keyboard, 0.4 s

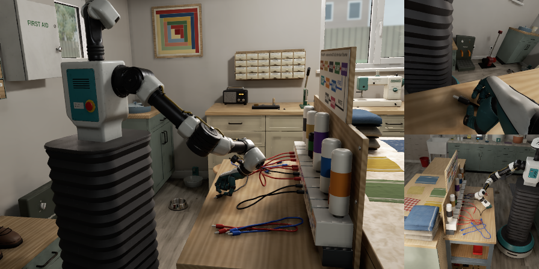R 67 588 1379, -32 91 -24, -63 -2 77, 8, tips 18 31 105, 18 63 107, 6 43 73, -10 40 65, -22 39 59. Base. Camera 593, -1 22 98, 100 4 0

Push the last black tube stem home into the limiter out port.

> a1 f7 s1 k1 z4
